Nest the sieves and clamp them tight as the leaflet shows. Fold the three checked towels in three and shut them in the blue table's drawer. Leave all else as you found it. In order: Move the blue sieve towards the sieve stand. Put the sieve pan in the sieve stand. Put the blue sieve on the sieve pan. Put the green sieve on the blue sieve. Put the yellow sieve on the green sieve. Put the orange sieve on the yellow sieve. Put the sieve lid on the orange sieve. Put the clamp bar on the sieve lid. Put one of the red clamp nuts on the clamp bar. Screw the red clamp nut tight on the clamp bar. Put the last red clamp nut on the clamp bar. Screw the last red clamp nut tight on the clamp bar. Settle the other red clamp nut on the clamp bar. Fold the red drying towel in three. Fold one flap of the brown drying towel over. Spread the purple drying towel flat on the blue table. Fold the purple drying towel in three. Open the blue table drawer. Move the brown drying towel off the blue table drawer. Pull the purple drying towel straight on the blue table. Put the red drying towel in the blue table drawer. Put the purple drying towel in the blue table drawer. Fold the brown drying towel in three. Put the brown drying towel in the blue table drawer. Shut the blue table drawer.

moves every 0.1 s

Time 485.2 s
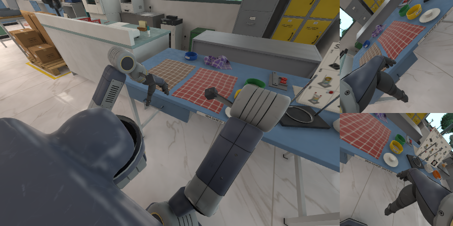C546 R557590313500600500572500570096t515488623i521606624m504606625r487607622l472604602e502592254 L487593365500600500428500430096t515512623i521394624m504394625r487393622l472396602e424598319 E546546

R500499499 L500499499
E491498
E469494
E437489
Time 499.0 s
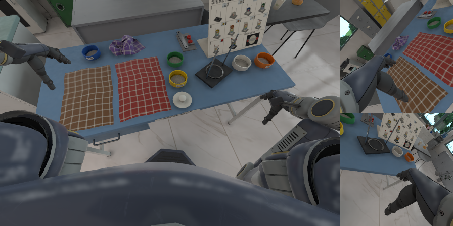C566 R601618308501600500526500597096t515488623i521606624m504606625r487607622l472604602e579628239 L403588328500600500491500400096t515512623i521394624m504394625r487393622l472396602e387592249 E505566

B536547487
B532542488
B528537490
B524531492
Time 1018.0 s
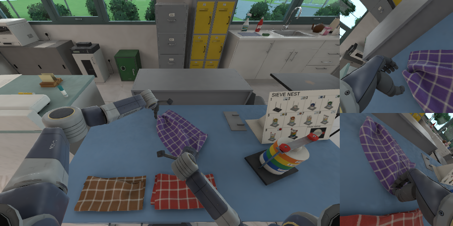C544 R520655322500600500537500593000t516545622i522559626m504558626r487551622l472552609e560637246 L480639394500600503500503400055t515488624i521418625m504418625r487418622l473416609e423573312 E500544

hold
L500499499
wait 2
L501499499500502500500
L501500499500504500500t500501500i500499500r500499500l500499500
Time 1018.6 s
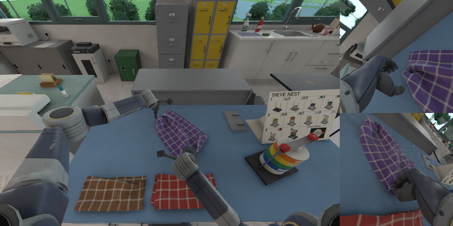C544 R520655322500600500537500593000t516545622i522559626m504558626r487551622l472552609e561637246 L480639394500600503499503400055t515488624i521418625m504418625r487418622l473416609e423573312 E500544

L500501499500507500500
L500501499500511500500m500499500
L501501499500514500500
L501502499500515500500t500501500i500499500r500499500
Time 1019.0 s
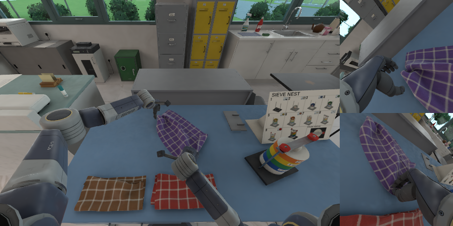C544 R520655322500600500537500593000t516545622i522559626m504558626r487551622l472552609e561637246 L480640394500600503484503401057t515489624i521417625m504417625r487417622l472415609e421575311 E500544

L502503499500516500500
L502503499500516500500m500499500l500499500e499504499
L501502499500516501500
L501502499500516501500t500501500i500499500r500499500
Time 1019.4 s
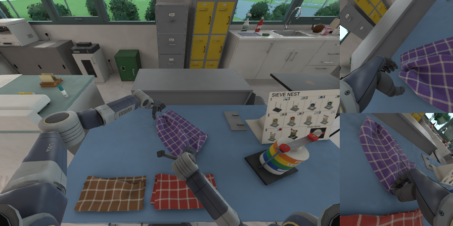C544 R520655322500600500537500593000t516545622i522559626m504558626r487551622l472552609e560637246 L481642394500600502461502408058t515490624i521417625m504417625r487416622l472414609e420577310 E500544

L502503499500516500500
L502502499500516500500m500499500l500499500
L502502499500516500500
L502503499500517500500t500501500
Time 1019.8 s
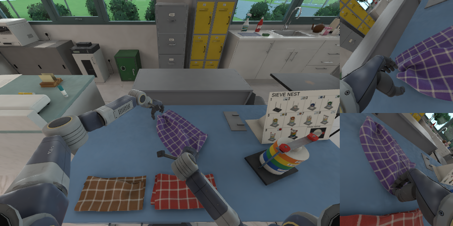C544 R520655322500600500537500593000t516545622i522559626m504558626r487551622l472552609e561637246 L482643394501600502440502420060t515490624i521416625m504416625r487415622l472413609e421581310 E500544

L502503498500517501500
L502502499500516501500i500499500r500499500
L501502499499516501500
L502503499499516501500m500499500
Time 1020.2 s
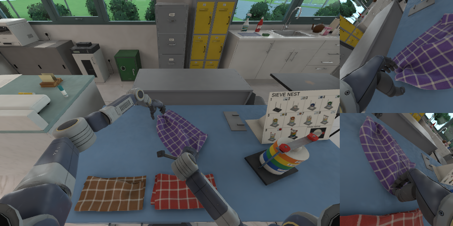C544 R520655322500600500537500593000t516545622i522559626m504558626r487551622l472552609e560637246 L482644394500600501422501437061t515491624i521415625m504416625r487415622l472413609e426584311 E500544

L502504499500514500500
L501505498500511500500
L500506498500507501500
L501507499501504501500
